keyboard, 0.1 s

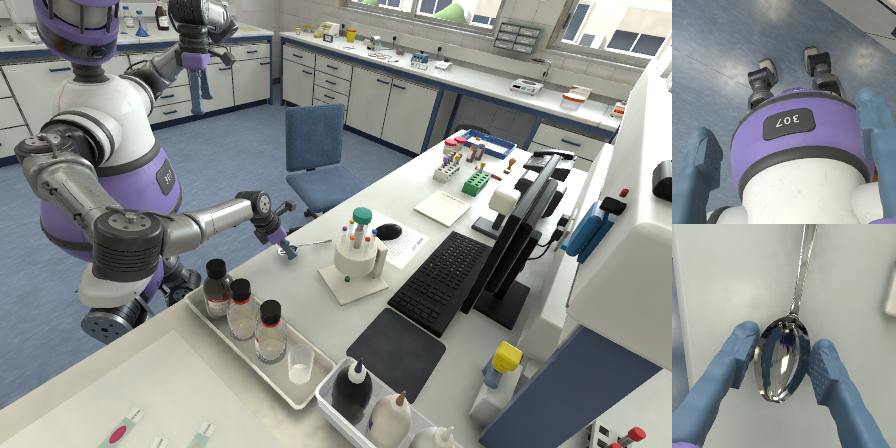R -69 669 733, 40 88 25, 52 0 -85, 38. L -315 314 881, 0 100 0, 10 0 -99, 100. Camera 1609, 7 61 79, 99 -11 0

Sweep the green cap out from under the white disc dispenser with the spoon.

R> a7 r3 s12 e3 x8
